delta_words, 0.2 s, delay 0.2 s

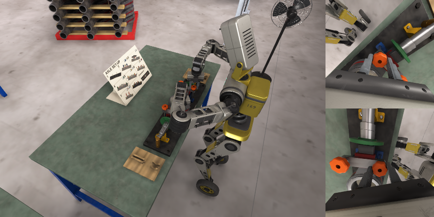R 230 946 1077, -1 100 0, 100 1 -10, 40. L 111 945 834, 0 100 0, -99 0 -17, 39. Base. Camera 1933, 0 74 68, 100 -1 0

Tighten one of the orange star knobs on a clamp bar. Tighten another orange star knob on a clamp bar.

R near 1 ccw 34 open 11 L right 0 ccw 32 tipright 1 open 11 B500500500
